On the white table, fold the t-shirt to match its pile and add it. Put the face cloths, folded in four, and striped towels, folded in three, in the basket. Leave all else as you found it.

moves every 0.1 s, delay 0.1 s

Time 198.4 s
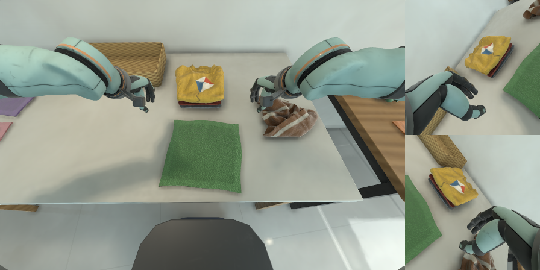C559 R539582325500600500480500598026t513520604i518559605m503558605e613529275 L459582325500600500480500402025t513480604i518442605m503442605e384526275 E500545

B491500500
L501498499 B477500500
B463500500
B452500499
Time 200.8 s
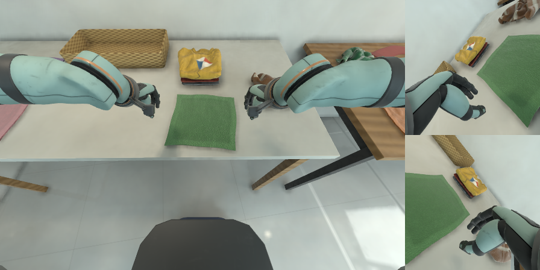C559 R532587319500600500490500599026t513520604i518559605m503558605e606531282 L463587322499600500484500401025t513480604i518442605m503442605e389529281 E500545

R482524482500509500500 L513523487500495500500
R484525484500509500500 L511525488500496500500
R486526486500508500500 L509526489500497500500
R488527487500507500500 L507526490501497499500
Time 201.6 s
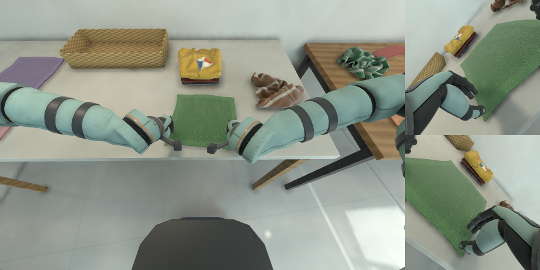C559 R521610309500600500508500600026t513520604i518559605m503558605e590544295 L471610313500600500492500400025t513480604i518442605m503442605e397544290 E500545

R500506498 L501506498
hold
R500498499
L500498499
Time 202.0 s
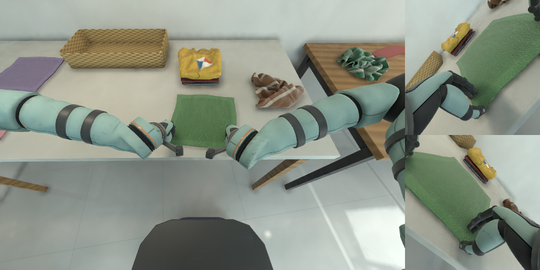C559 R521613308500600500508500600026t513520604i518559605m503558605e589546295 L471613313500600500492500400025t513480604i518442605m503442605e398545290 E500545

hold
hold
R500499500 L500498500
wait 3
R500499499 L500499499
R500500499 L501501499
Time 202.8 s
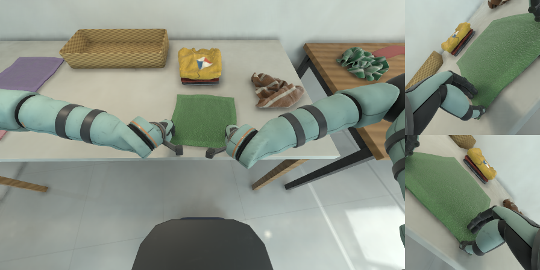C559 R521613309500600500508500600026t513520604i518559605m503558605e589546295 L471613313500600500492500400025t513480604i518442605m503442605e397545290 E500545

R500501499 L501501499
R500502499 L500501499
R500502499 L500501499
R500502499 L500501499
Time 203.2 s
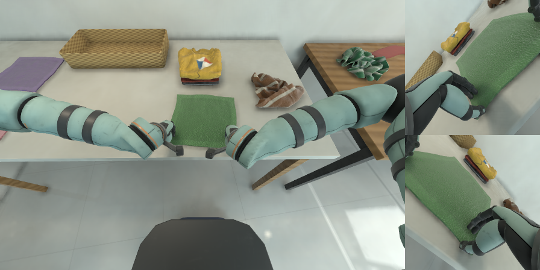C559 R521614309500600500508500600026t513520604i518558605m503558605e589547295 L471614313500600500492500400025t513479604i518442605m503442605e398546290 E500545

Rt500505499i500497499m500499500 L500501500t500495499i500503500m500501500
R500502500t502518495i500489497m500495499 Lt501483495i500510497m500505498
Rt504532487i499479493m500490497 L500501501t503469487i499520493m501510496
R500501500t506540475i499472486m501485494 Lt506461476i499528487m501515494
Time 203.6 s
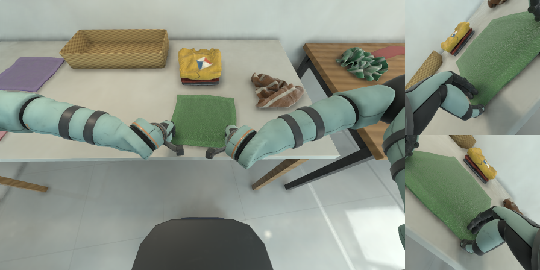C559 R521614309500600501508499600017t513526603i518555604m503556604e589547295 L471614314500600501492501400017t513474603i518445605m503444604e398546290 E500545

Rt505532478i499475487m501486495 L500500500t505469479i499524488m500513495
R500500499t505529480i499476488m500489496 Lt505471480i499523488
R500501500t505531478i499474486m500489495 L500500500t505469478i499525487m500510496
Rt504529480i499475487m500490495 L500501501t504472481i499524488m501508497
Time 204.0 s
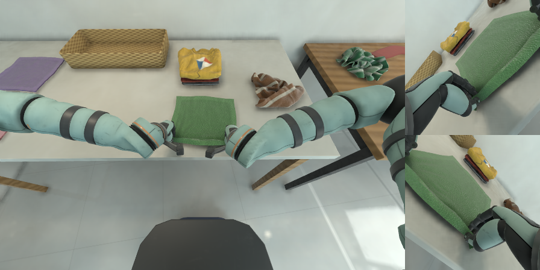C559 R521614310500600501508499600000t514537601i518549603m503548603e589548295 L471614314500600501492501400000t514462600i518451603m503454601e398547290 E500545

R500501501t504530480i499474487m501489495 L500501501t504471480i498525487m501509497
Rt504528482i499475488m500490496 L500501502t504473482i499524488m501508497
R500502501t505534476i499472484m500488494 Lt505469479i499526486m501509496
R501502502i499472484m500488494 L500502501t504470480i498525487
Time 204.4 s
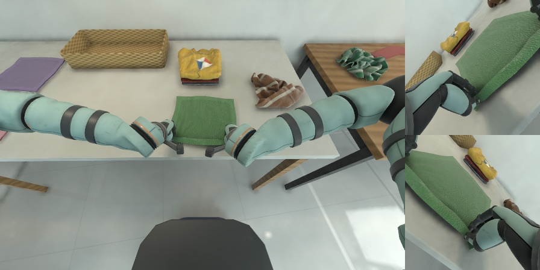C559 R521614311500600501508499600000t514536601i517549604m504547603e589548296 L471614315500600501492501400000t514463601i518451604m503455602e398547291 E500545

Rt506536473i499470482m502487493 L499502501t506466475i499528484m502511495
R500502501 L499502502t506465473i498529482m502511494
R500502501t506537472 L500501502t506464473i498530482
Ri499469481m503487493 Lm503510495
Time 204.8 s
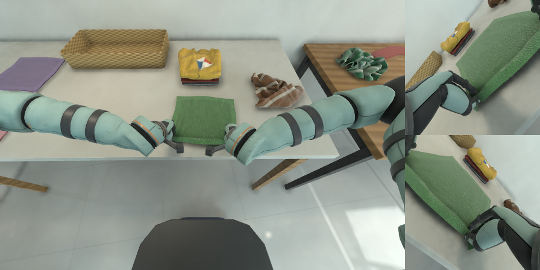C559 R520614311500600501508499600000t514536601i517548604m502546603e589548296 L471614316500600501492501400000t515462601i518451604m502457602e398547291 E500545

Lt506464472
R501501500 Li498531481m502511494
Rt506538472 Lt506463471
Rm502487493 Li498532481
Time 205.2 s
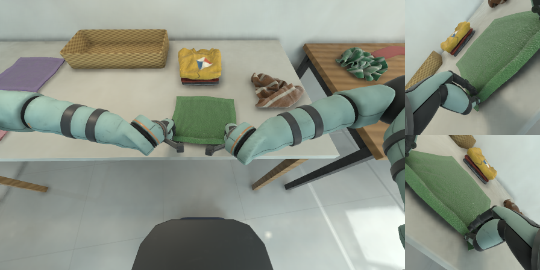C559 R521614311500600501508499600000t514536602i517548605m502545603e590547295 L471614316500600501492501400000t515462601i518451605m502458602e398547291 E500545

Rt506538471 Lm502511494
hold
Rt506538471m500486492 Lt506462470i497532480m501512493
R500499501 L500500500
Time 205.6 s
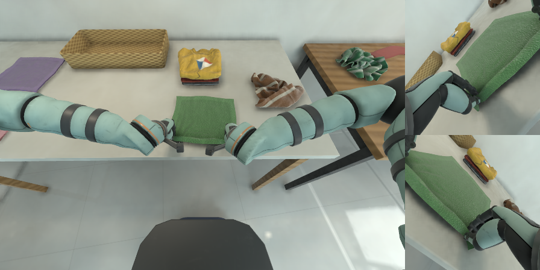C559 R521614311500600501508499600000t515536602i517549605m505546604e590547295 L471614316500600501492501400000t515462602i518452605m503459603e398547291 E500545

R500494501 L500495501
R501488503i498468480 L500488503i497532479
R501481505 L501480505
R501476507 L502476507
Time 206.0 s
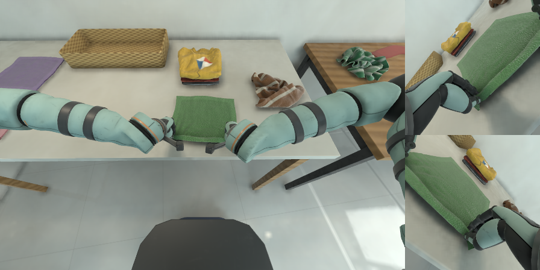C559 R521611312500600500508500600000t515536602i518549605m504545604e590544294 L471611317500600500492500400000t516462602i519452605m504458603e397543289 E500545

R501475510 L502475510499500500500
R501477514498501500500t506539470 L501477513
R501480517497501500500 L501480517498500500500
R502483520497500500500i497467480 L502483521497500501500
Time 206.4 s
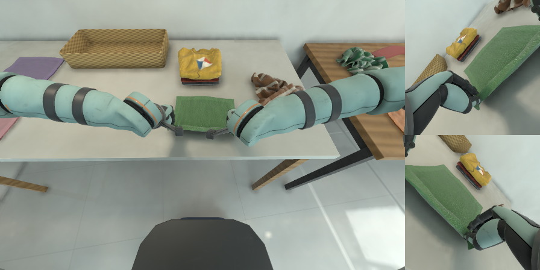C559 R521601318500600498509502600000t515536602i518549605m504545604e592537293 L471601322500600499492499400000t516462602i519452605m504458603e398537290 E500545

R503485524497500500500m501485492 L503485524496500501500
R503487527496500500500i497467479 L503487526496500500500
R503490528495500501500t506540469i497466479m501485491 L503489527496500500500
R503494528495500501500 L503494528495500501500
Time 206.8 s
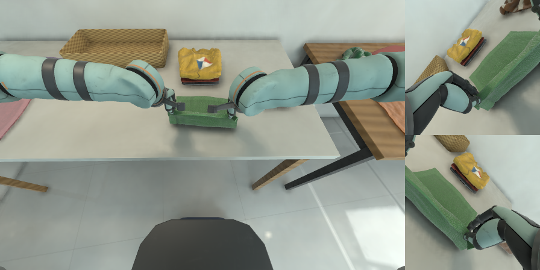C559 R522595329500600492509508599000t515536602i518549605m502545604e592535293 L473595333499600492492492401000t516462602i519452605m504458603e401534291 E500545

R503499528495500500500m502485491 L503498529494499500500
R503502529494500501500t506541468i497466478 L503502529494499500500
R503505529493500501500 L502505528494500501500
R503507527494500501500 L502508526494500501500
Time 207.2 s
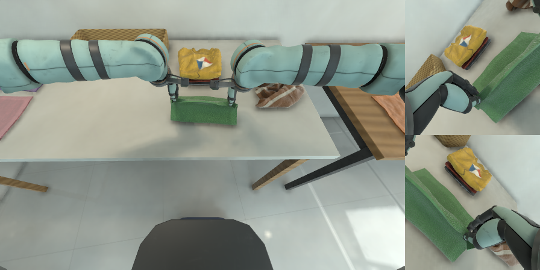C559 R524595342499598482509518598000t515535603i518548606m503544604e589538295 L474595346498598482492482402000t516462602i519452605m504458603e409536296 E500545

R503509523494500500500 L502510524494500500500
R503513520495500500500 L502512520495500500500
R502516517497500500500 L502516516497500500500
R501519513498500500500 L501520513498500501500
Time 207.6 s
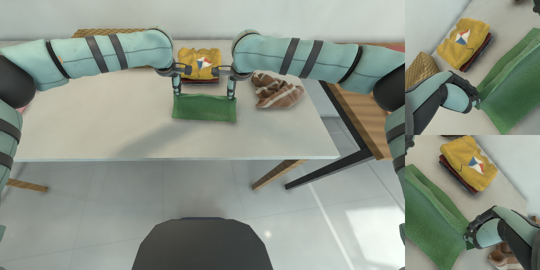C559 R525601352498596473508527596000t515535603i518548606m503544604e584543297 L475601356498596473492473404000t516462602i519452605m504458603e417542299 E500545

R501521509498500501500 L501521510499500501500
R501518506 L501518506499500500500
R500514503500500500500 L500514503
R500508501 L500508501500500500500
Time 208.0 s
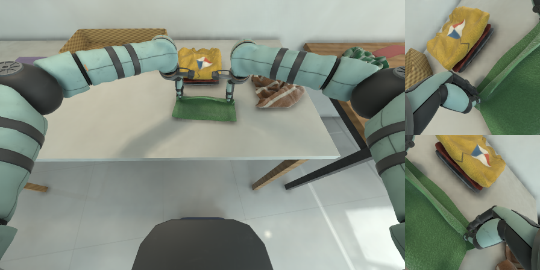C559 R525609356498595470508530595000t515535603i518548606m503544604e580549298 L475610361497595470492470405000t516462602i518452605m504458603e421548300 E500545

R500502500500500500500
R500499499
hold
hold
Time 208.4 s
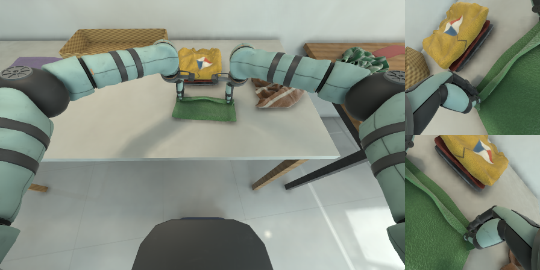C559 R525611357498595470508530595000t515535603i518548606m503544604e580550298 L476611361497595470492470405000t516462602i518452605m504458603e422548300 E500545

hold
R500498498504500500500t505538472i497468481m501486492 L500498498504500499500t504465474i497530482m500511493
R500498497508500499500t502524487i498480490m501493496 L500498497508500499500t501479489i498519491m500504497
R499498496510500499500t499502499i499496498m500503500 L500498497510500499500t498501500i499504498m499495501
R500498497510500499500t498495501i499500499m500504500 L499498497510500499500t497508502i499500500m500493502e492498498
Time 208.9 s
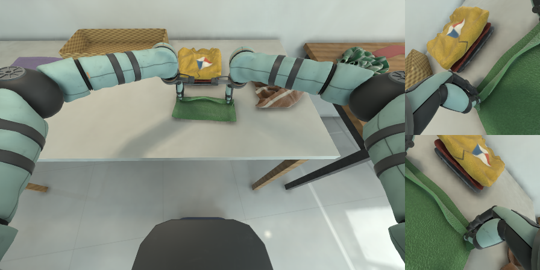C559 R525611356499598480508520598000t515535603i519549606m504546605e583549297 L476611361498598480492480402000t516462602i518450606m504457603e418548299 E500545

R500498497510499499500t497489501i499505499m499508500 L500499497510500499500t497515502i499496499m499488502
R500499497510499500500t497492501i500502499m500504500 L500499498510500499500t496512502i499500499m500491502
R500499497510500500500t498490501i500507500m500507500 L499499497510500499500t498512501i500494500m500491501
R500499497509500499500t500496500i500504500m500503500 L499498497510500499500t500504500i500497500m500497500
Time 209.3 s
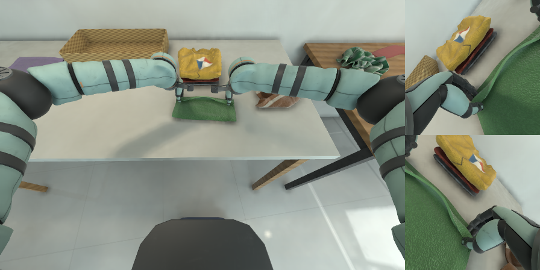C559 R525611356499600493508507599013t512526604i518552605m503552605e586550296 L475611361500600493492493401014t512474604i517449605m503447605e415547298 E500545

R500498497509500499500t501495500i500506500m500505500 L500498497509500500500t500504500i500494500m500496499
R500498497510500499500t501498500i500503500m500503500 L500499497509500500500t501501500i500497500m500499499
R500499497510500499500t500495500i500505500m500505500 L500499498510500499500t500504500i500495500m500496500
R499500498509500499500 L500499498510500499500
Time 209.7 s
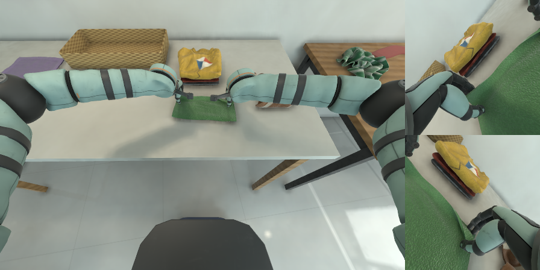C559 R525611356501600508508492599023t513521604i518558605m503557605e588551295 L475611361500600508492508401023t513479604i517443605m503443605e411549297 E500545

R499499498506500500500t500497500
hold
Lm500499500
hold
hold
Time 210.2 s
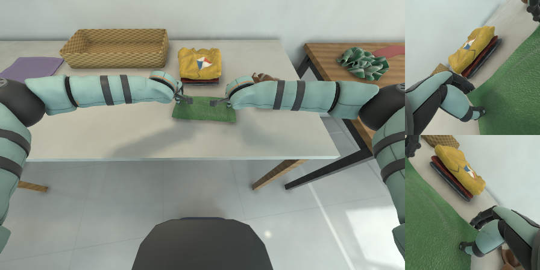C559 R525611356501599515508485599029t513518604i518561605m503560605e589553294 L475612361501599514492514401029t512481604i517440605m503439605e410551296 E500545

R500498501 L500498501t501501500
R501499504e496498502 L500498504
R501499508 L501499507
R502499511 L501499509
R502499513 L502499511
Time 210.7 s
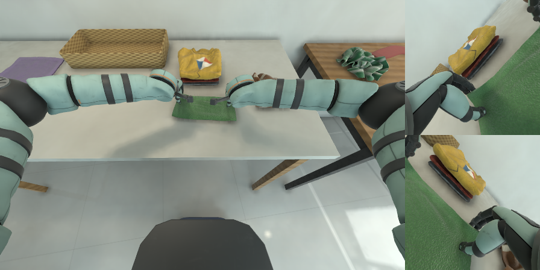C559 R525612359501599515508485599030t513518604i518561605m503560605e587552295 L476612364501599514492514401030t513482604i517440605m503439605e411551297 E500545

R502499515 L501499513
R502499516 L501498513t500500501
R501498515t500500501 L501498512t499500501
R501496509 L500496507
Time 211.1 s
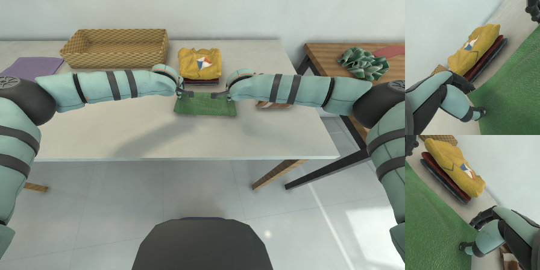C559 R526612366501599515508485599030t513518604i518561605m503560605e585553296 L476612369501599514492514401030t513483605i517440605m503439605e415552298 E500545

R502494502 L499494501
R503490499 L498489498
R503485497 L498485497
R504482497t500501499 L497483496t500500499e497489500
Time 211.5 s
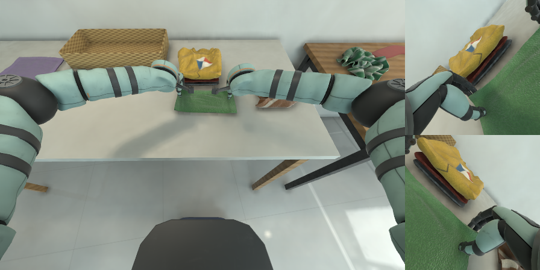C559 R527609367501599515508485599030t513518605i518561605m503560605e586551296 L476609370501599514492514401030t512482605i517440605m503439605e414550298 E500545

R503482497 L497482495
R502485497 L498485495
R502489497 L498489496
R501494498 L499494497
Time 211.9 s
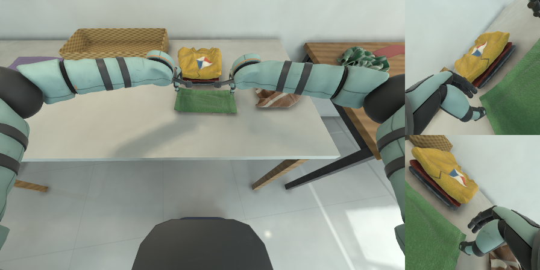C559 R528602366501599515508485599029t513519604i518561605m503560605e588548295 L475602369501599514492515401030t512482604i517440605m503439605e412545297 E500545

R500497498
L500498499
R500498499
hold
R501496497e499496500 L499497497500502500500
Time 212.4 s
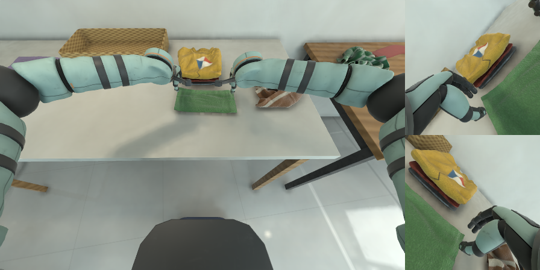C559 R528602366501599515508485599029t513519604i518561605m503560605e588547295 L474601369501599514492514401030t512482604i517440605m503439605e412545297 E500545

R503493495499499500500 L497495496500505500500
R505490494498498500500 L495494495499508501500
R507488492498498500500 L495493493498510501500
R509486490498498500500 L494492492498512501500
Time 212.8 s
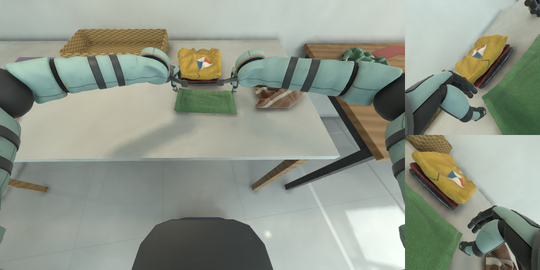C559 R530599365501599513506487599029t513519604i518561605m503560605e591544294 L473600367501599513483513402030t512482604i517440605m503439605e408543295 E500545

R510484489498497499500 L493492492498514501500
R509484489497497499500 L492492492498514501500
R509484490497497500500 L492492492498514501500
R509485490497497500500 L493493492497514501500
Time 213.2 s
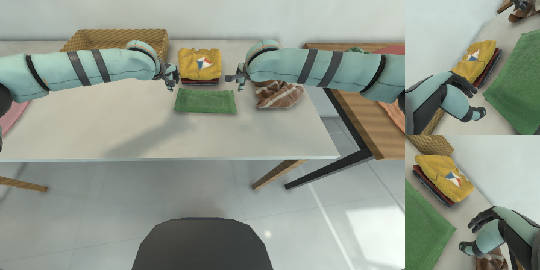C559 R534593360501600510502490600029t513519604i518561605m503560605e596540291 L470597364502599510463510408030t512482604i517440605m503439605e402541292 E500545

R509486489497497500500 L495493492497514501500
R509487490497497500500 L495494492498514501500
R509487490497497500500 L495495492498514501500
R509487490497497500500 L495496493497514501500
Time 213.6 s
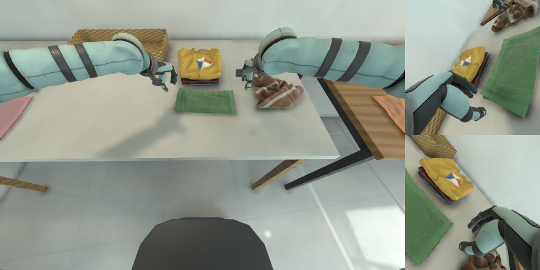C559 R538588356500600506497494600029t513519604i518561605m503560605e601536287 L467595361502600506444506417030t512482604i517440605m503439605e398540290 E500545

R508488490497497500500 L497496494497515502500
R508490490498497500500 L498497494498515502500
R508490490498497500500 L498497494498514501500
R508490490498497500500 L499498494498514501500
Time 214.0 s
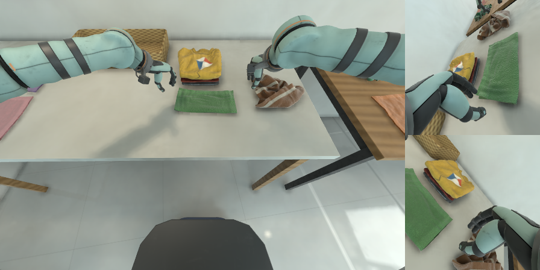C559 R542583352500600502492498600029t513519604i518561605m503560605e605533283 L466594359501600502427502432030t512482604i517440605m503439605e398541290 E500545

R508491490498498500500 L500499494499514501500i500499500
R508492490499498500500 L500499495500515500500t501495500i500502500m500502500
R507492491500498500500 L500500495500515500500t500499500i500501500m500501500
R507492491500498500500 L500501495500514500500t501494499i500503499m500502499
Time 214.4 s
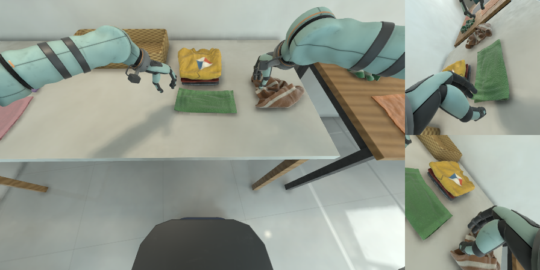C559 R545580348500600500488500599029t513519604i518561605m503560605e609531279 L466594357501600500414501450027t513480604i517440605m503440605e398545290 E500545

R507492490500498500500 L499501494500514500500t500501500i500499500m500499500
R507492490500498500500 L500501495500515500500m500499500
R506493491500498500500 L500503495500514500500
R506494491 L500504496500514500500i500500501m500501500e509505505
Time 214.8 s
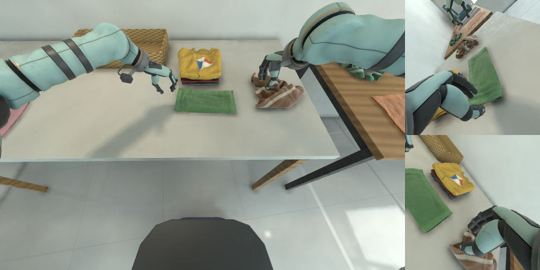C559 R548577344500600501486499599029t513519604i518561605m503560605e612530276 L466595355501600500405501467027t513480604i517441605m503440605e399547291 E500545

R507494491499498500500 L500503496500514501500e510505506
R506494491 L500503496500514501500t500496500i500502500e511507506
R506494491500498500500 L500505496500514500500t500500501m500499500
R505495492 L500504497500513500500i500500499m500500501
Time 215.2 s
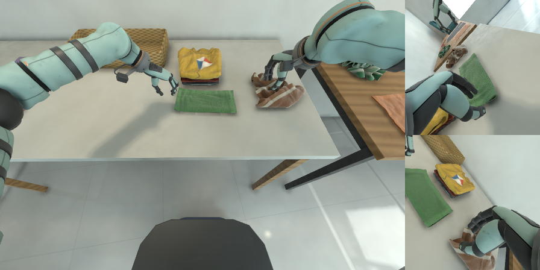C559 R551575340500600500483500599029t513519604i518561605m503560605e615528271 L466598353500600500400500491025t513479604i517441605m503441605e403550293 E500545

R505497493500499500500 L499504497500511500500t500501500
R503497494500499500500 L499503497500508500500m500501500
R502497496500499500500 L500502498500506500500i500500501
R501498497
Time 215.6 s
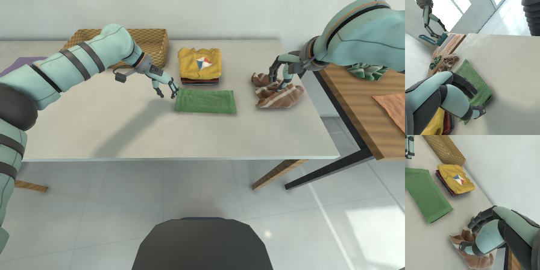C559 R553574338500600500481500598029t513519604i518561605m503560605e617528269 L466600353501600500400501507026t513480605i517441605m503441605e406553294 E500545

L500499498
hold
hold
hold
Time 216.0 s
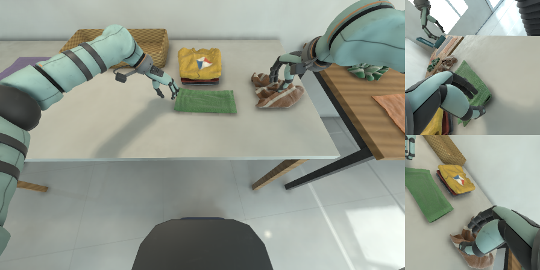C559 R553574338500600500481500598029t513519604i518561605m503560605e617528268 L466600353501600500400501508026t513480604i517441606m503441605e406553294 E500545

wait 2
L500498497 B501500500
L499498495 B503500500
L499499494 B505500500
R499499500 L500499493 B507500500
L500499491 B509500500
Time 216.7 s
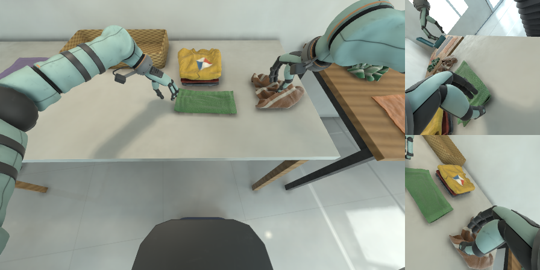C559 R553574338500600500481500598029t513519604i518561605m503560605e617528269 L466600351501600500400501508026t513480604i517441606m503441605e404553294 E500545

L500499490 B510500500
L500499488 B511500500
L500498486 B512500500
L499498486 B513500500
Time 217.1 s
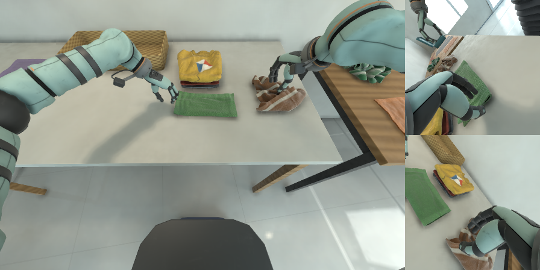C559 R553574338500600500481500598029t513519604i518561605m503560605e617528269 L466600346500600500400500508026t513480604i517441606m503441605e400552292 E500545

L500499486 B514500499
L499499485 B515500499
L500499484 B515500500
L500498483e492496495 B516500500
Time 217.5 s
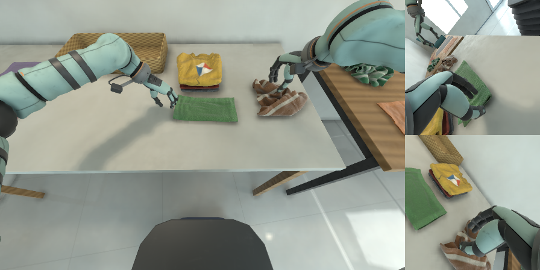C559 R553574338500600500481500598029t513519604i518561605m503560605e617528270 L466600340500600500400500508026t513480604i517441606m503441605e396552289 E500545

L500498483 B516500500
L499498483 B516500500
L499499483 B516500500
L500499484 B516500500
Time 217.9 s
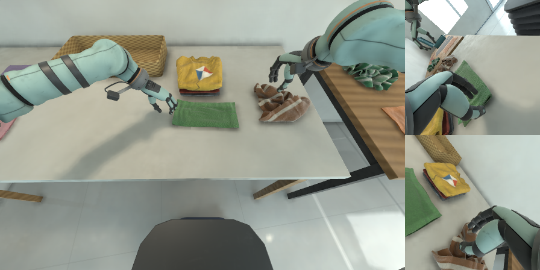C559 R553574338500600500481500598029t513519604i518561605m503560605e617528269 L466600333500600500400500508026t513480604i517441606m503441605e391550286 E500545

L500498485 B515500500
L500498485 B514500499
L500498485 B513500499
L500499486 B512500500
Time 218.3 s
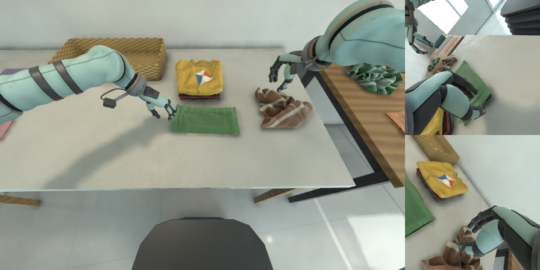C559 R553574338500600500481500598029t513519604i518561605m503560605e617528269 L466600327501600500400501508026t513480604i517441606m503441605e388550283 E500545

L500499488 B511500500
L500498490 B510500500
L500498491 B509500500
L500499492 B507500500
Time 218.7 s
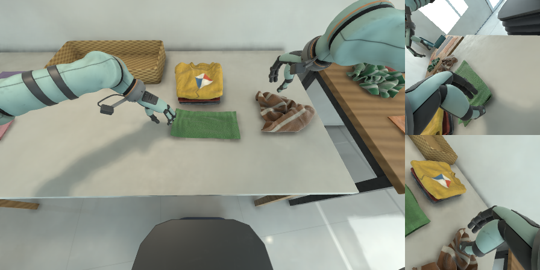C559 R553574338500600500481500598029t513519604i518561605m503560605e617528269 L466600322501600500400501508026t513480604i517441606m503441605e386549281 E500545

L500499494 B505500500
L500498495 B503500500
B502500500
hold
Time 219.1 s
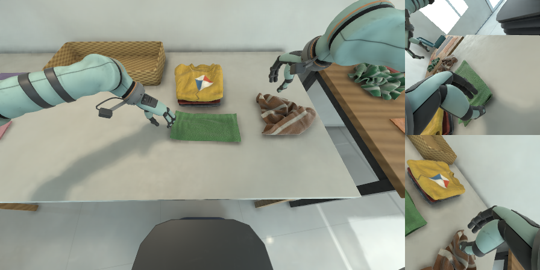C559 R553574338500600500481500598029t513519604i518561605m503560605e617528269 L466600320501600500400501508026t513480604i517441606m503441605e385549280 E500545

hold
hold
hold
L502499501
L504501504500499500500t500501500m500499500
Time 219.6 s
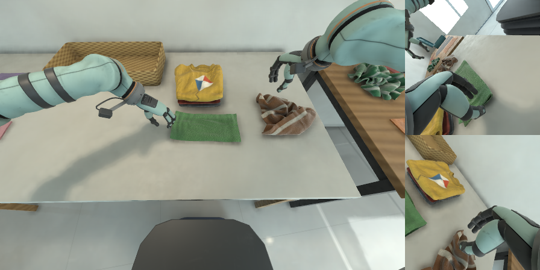C559 R553574338500600500481500598029t513519604i518561605m503560605e617528269 L466600321501600500400501508026t513480604i517441606m503441605e386549280 E500545

L506503508
L508504509500498500500
L509506510501497500500
L509509510i500499500
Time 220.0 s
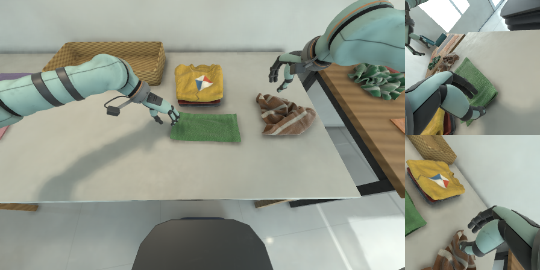C559 R553574338500600500481500598029t513519604i518561605m503560605e617528269 L469603325501600500400501505027t513481604i517441606m503441605e389551283 E500545

L508510508501498500500
L507511506500498500500
L505512504
L503511503
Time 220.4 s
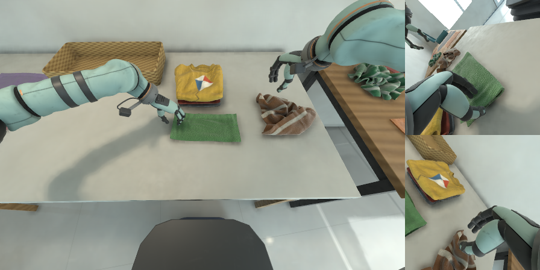C559 R553574338500600500481500598029t513519604i518561605m503560605e617528269 L472608328500600500400500503028t513481604i517440606m503441605e392554286 E500545

L502508502
L502506500
hold
hold
